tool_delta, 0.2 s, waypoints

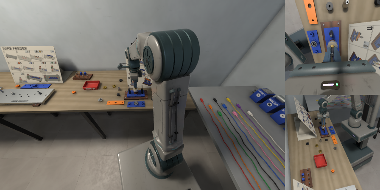R -50 448 515, 0 100 0, -3 0 100, 9. Camera 556, 0 73 68, 100 0 0

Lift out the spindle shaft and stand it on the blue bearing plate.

R500495473500499499491
